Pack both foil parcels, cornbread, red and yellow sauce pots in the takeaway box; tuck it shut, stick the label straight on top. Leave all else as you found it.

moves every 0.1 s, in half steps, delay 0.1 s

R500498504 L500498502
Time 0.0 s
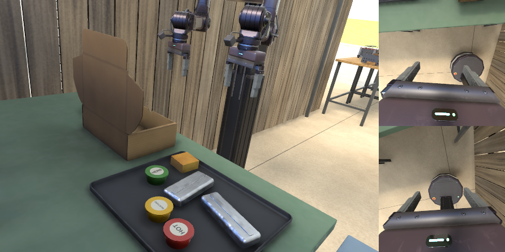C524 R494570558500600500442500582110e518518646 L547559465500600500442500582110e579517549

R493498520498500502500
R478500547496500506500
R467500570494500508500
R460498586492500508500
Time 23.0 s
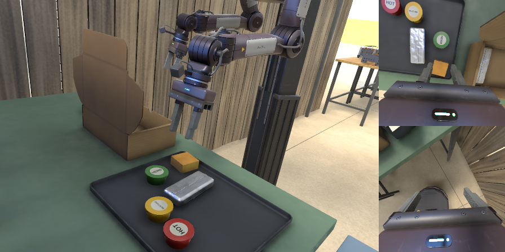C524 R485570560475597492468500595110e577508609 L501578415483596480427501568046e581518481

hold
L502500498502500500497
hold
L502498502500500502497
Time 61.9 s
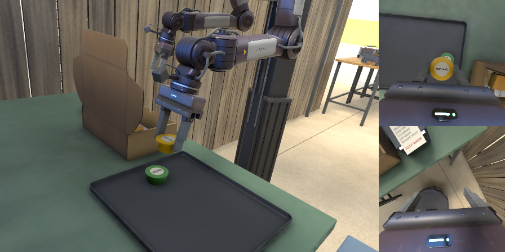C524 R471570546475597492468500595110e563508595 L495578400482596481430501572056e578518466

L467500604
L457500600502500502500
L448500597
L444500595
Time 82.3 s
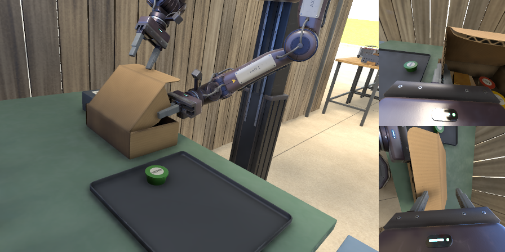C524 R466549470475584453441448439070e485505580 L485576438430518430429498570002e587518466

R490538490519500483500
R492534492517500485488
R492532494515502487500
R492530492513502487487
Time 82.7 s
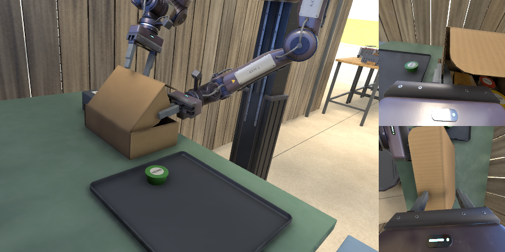C524 R464555468486593465435465433058e486509564 L486577436432516429428499569002e586518467

R494528492510500490500
R496518492506500494494
R498514494
R498514496498500502492
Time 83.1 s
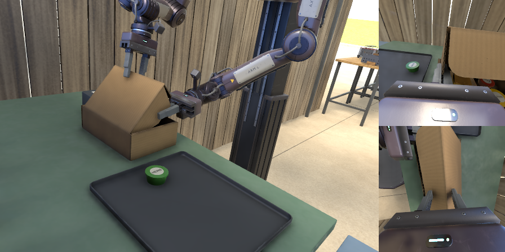C524 R462559466492595471433473431046e484509558 L485576436432518429427499569002e587518467

R498514496490500508500
R498514498485500513495
R498510498485500515500
R500510500485502515495
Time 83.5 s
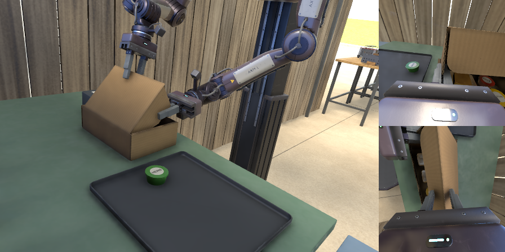C524 R461560465484592463436462433036e484508568 L486576436432517428427499569002e587518467

R498508498485502513500
R500508500486500511495
R500508500492500506500
hold
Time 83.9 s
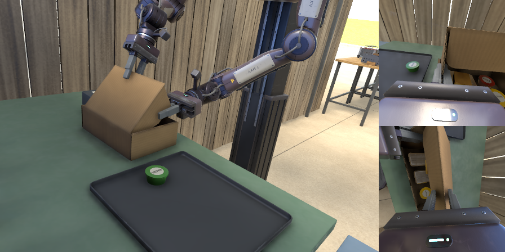C524 R460560464475585454440449438029e482505577 L486576437432517429427499569002e587518467

hold
L500498504502504502512
hold
hold
hold
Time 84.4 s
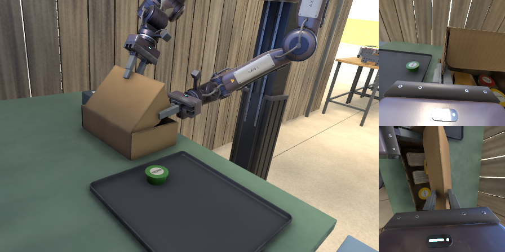C524 R460561464475585454440449438029e482505577 L485576437432517429428499569012e587518467

hold
L502500498
L504500500
L515500513
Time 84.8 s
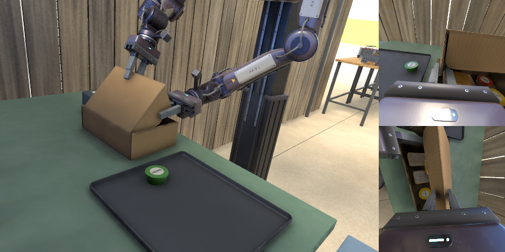C524 R460561465475585454440449438029e482505577 L486576437431518430428498570014e588518466

L527500527
L534500534
L536502536
L534500534e526496533
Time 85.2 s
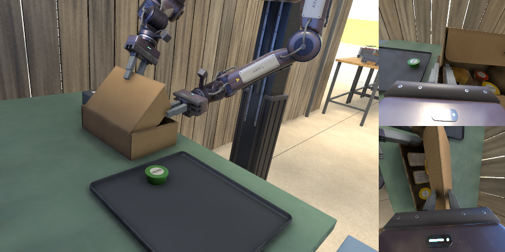C524 R460561465475585454440449438029e482505577 L492576444431518430429498570014e592518469

R502506500498500500500 L533500528e532496535
R508518506488500509500 L531500517502504496500e536496508
R517532513481500519500 L526500503506508492503e541494478
R519538517475500523500 L524500493506508492500e540494466
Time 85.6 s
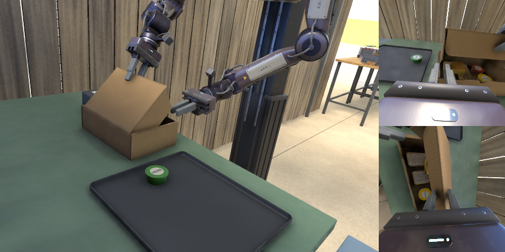C524 R462564466469579447444440442029e481502582 L498576448430521432430499572014e600517471

R517540517473500523500 L524500489506508492500
R515540515475500523500 L523500487506510490500
R511540514475500523500 L522498489506510490500
R511542512473500523500 L522498489506510490500
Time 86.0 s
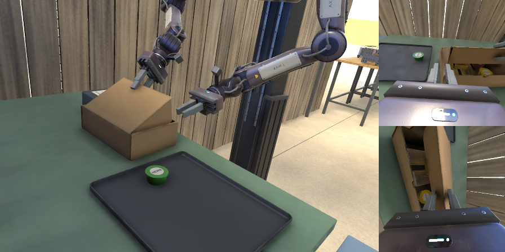C524 R465573469457561434456422456029e484502586 L503576446427529438436501577017e609515463

R509538512477500521504 L519498487508510490503
R504518508496498504500 L515496485507512488500
R504500504517498487511 L509496486509514486500
R502494504527498479500 L504496490509514484500
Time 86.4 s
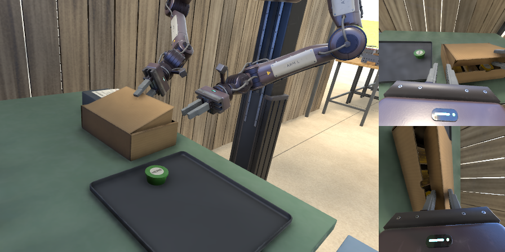C524 R466577470456557431460419458041e486504586 L506576443425540447443502582020e617511453

R504496504527498475511 L500496492509516484500
R504500506527500475500 L498494492509516484500
R506502508527500477512 L496494492509514484503
R511506512529500477500 L494496494509514486500
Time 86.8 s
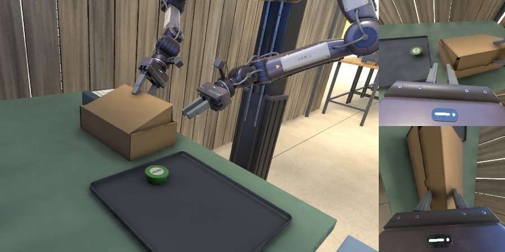C524 R467577472469577445447438443064e482501586 L505575441426553459453503588020e620507443

R513506511527500477504 L494496496507512488504
R515518517521500481500 L494494496507512488500
R515528517513500487500 L492494496507512488500
R513534515 L492494496508510490500
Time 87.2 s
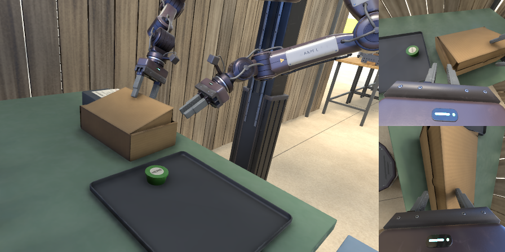C524 R469581474480588458439455434069e483503582 L503574440428563469462502592024e620503436

R511534512502500498500 L492494496508510490500
R508534508 L490494496505512488500
R504532504 L494496496505510488500
R502520502 L496496498504506494500
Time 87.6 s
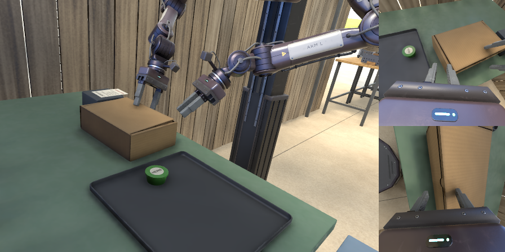C524 R471588476481589458439456434068e484504581 L501573438432570478469500595024e619501431

L500498500
hold
hold
R489476515492502508497
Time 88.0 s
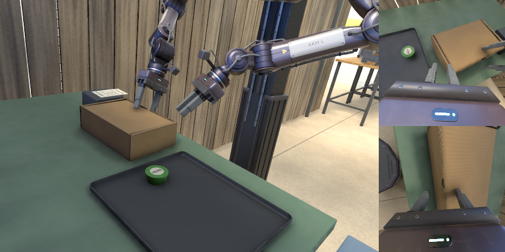C524 R471589476481589458439456434069e484504581 L501573438433571479470500595024e619501431

R478452533483504519492
R473456555477504523500
R471474571475506525485
R470482582475506527500
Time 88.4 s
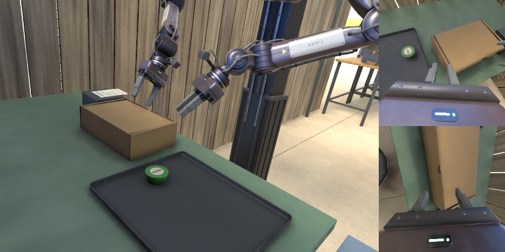C524 R465581487466577447445437444062e482496595 L501573438432571479470500595024e619501431

R470482584475506529486
R468482584475506529500
R470484586475506529493
R470484584473506529500
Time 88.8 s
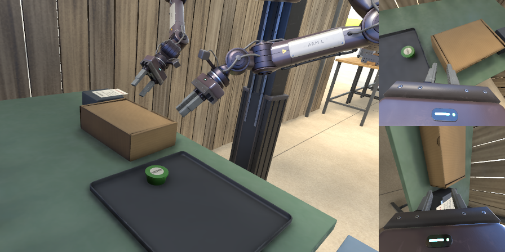C524 R458578505449558436459419459041e485489606 L501573438433571479470500595024e619501431

R472486581473506529494
R473496569475508529500
R476508553475508527493
R480520533475506527500
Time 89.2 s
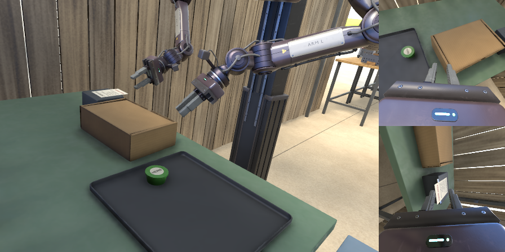C524 R452577521436532430476405478028e492492608 L501573439433571479470500595024e619501431

R483530517475506527494
R486534505477506525500
R490534496481506523500
R496524498
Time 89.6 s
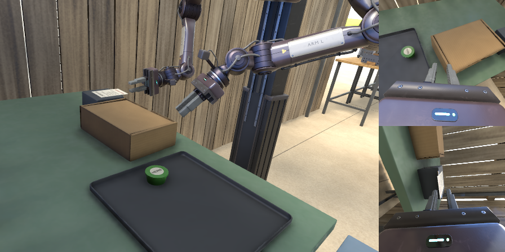C524 R449584522429507430495400496022e505509592 L501573438433571479470500595024e619501431

R502510502498502504500
hold
R502500502
hold
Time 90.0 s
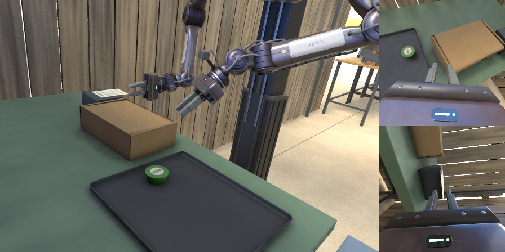C524 R449586522429505430496400497022e507511589 L501573438432571479470500595024e619501431

hold
R500500500
R498500500
hold
hold
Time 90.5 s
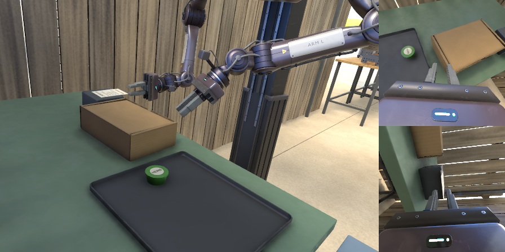C524 R448586522429505430496400497022e507511589 L501573438433571479470500595024e619501431

hold
R492500490500500500497
R481500481500500500493
R475498475
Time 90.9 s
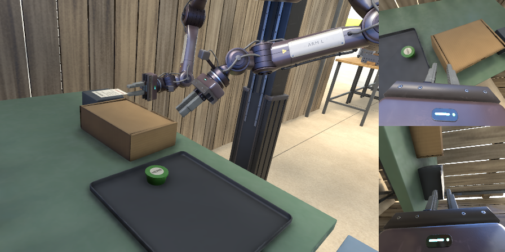C524 R446586520429505430496400497022e506511587 L501573438432571479470500595024e619501431

R477498475500500500490
R479500477
R481500483
R488498491
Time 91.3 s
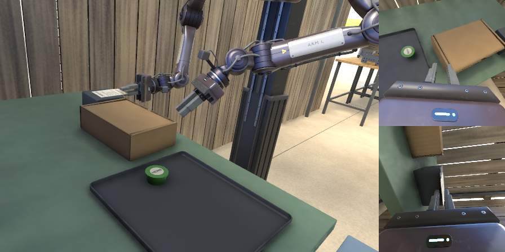C524 R441586515429505430496400497012e504512584 L501573438433571479470500595024e619501431

hold
R502498500
R502498500500500500488
hold
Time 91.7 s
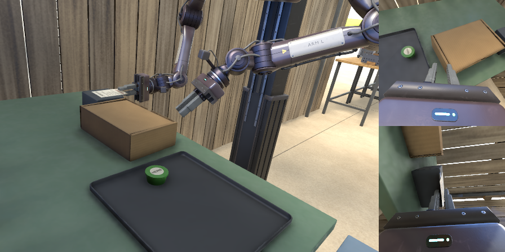C524 R440586514429505430496400497012e504512584 L501573438432571479470500595024e619501431

hold
hold
hold
hold
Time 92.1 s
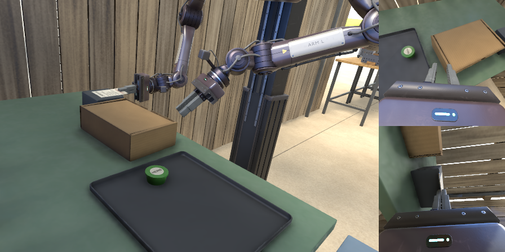C524 R440586514429504430497400497000e504512584 L501573438432571479470500595024e619501431

R502500502
R504482504
R506460506
R512448503
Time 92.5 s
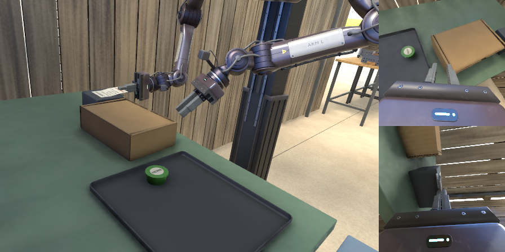C524 R441582515429505430496400497000e502509589 L501573438433571479470500595024e619501431

R516446493
R523454469500498500500
R531464444 L498500500500502500497
R539478426502498500500 L478502499500512500500
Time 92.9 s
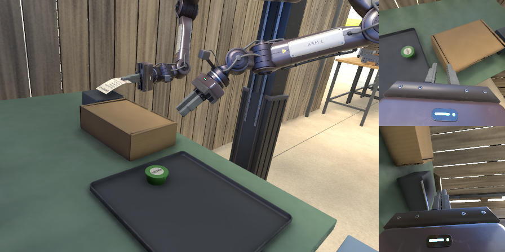C524 R445572508429505430496400496000e498504595 L501573439432571479471500596024e619501431

R544492414502496500500 L458502498500524500500
R544498410500496500500 L448504498500532500500e459500472
R546498410500496498500 L446504499502532500489
R548498410 L446504499502532500500
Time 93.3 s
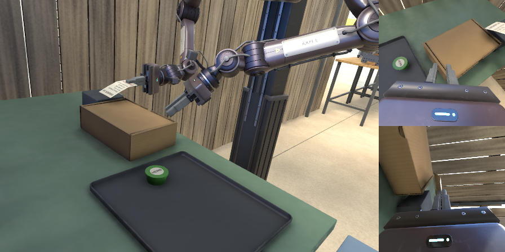C524 R455571488431507428495400495000e501510587 L489574438430571494491500600010e611502426

R546498412502498500500e511526443 L448504500500532500497
R546498412502496500500 L450502500500532500500
R542496416500496498500 L450502500500532500495
R535498432 L452502500500530500500
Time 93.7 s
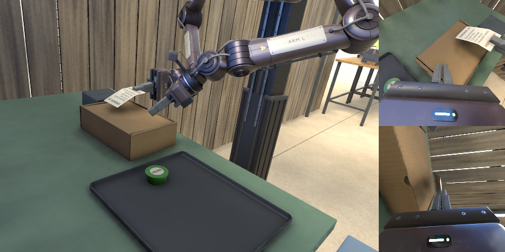C524 R464570468433508427495400494000e504515574 L478575438430571511516500599000e599503422

R526500451502498500500 L460504500500526500500
R515498475 L476502501500514500500
hold
hold
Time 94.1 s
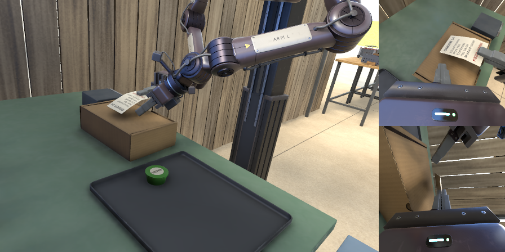C524 R467570461433509426494400493000e506516569 L472576437432571520528500596000e591503421

L502496502500500500500
hold
hold
hold
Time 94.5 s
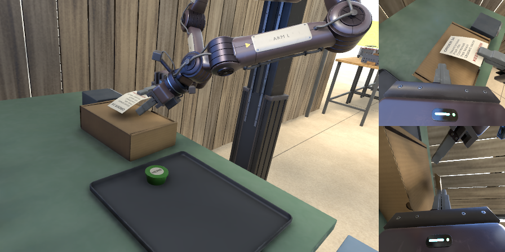C524 R468570461433509426494400493000e506516569 L472576437432571520528500596000e591503421

hold
R500498504 L502498504
L502498504
R500500504
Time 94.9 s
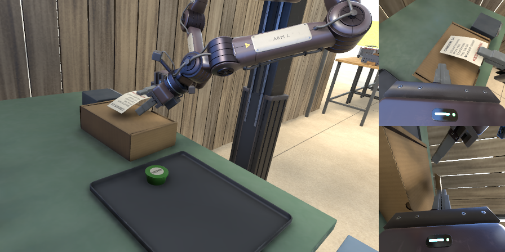C524 R467570462433509426495400493000e506516569 L472576438432571520528500596000e591503421

R500500502 L500498502
hold
hold
R500518502508500492500 L490500506
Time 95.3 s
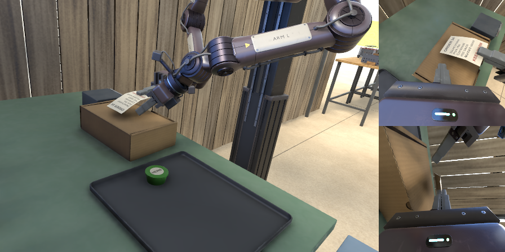C524 R467571462433509426494400493000e506516569 L472576437432571520528500596000e591503421

R500536502517500483500 L478500511
R500538502521500481500 L475500513
R500532502521500481500 L477500513
R500528502521500481500 L475500515
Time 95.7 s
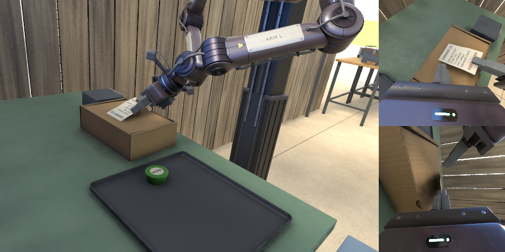C524 R467578462436528429481404479000e504515571 L466576440432571520528500596000e586504423

R500524502521500481500 L471502517
R502512502 L455506528
R502502502504500496510 L446514537
R500500502502500498509 L459524530
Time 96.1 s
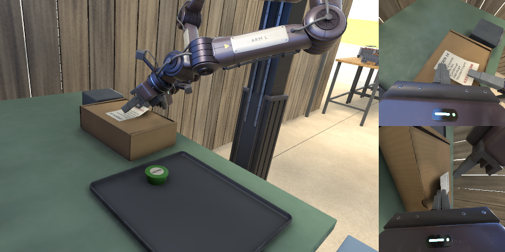C524 R467582462439541432473409470000e502515573 L457578445432571520528500596000e577506427

R500496502500500500500 L483532517
L496526504
L502516500
L504512500
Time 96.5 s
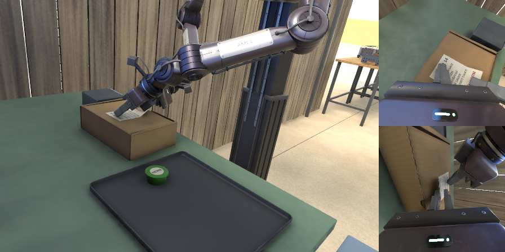C524 R467582462439541432473409470008e502515573 L454583447432570520528500596000e573507430

R504498502 L504514500
R511496512
R519496523
R521494529
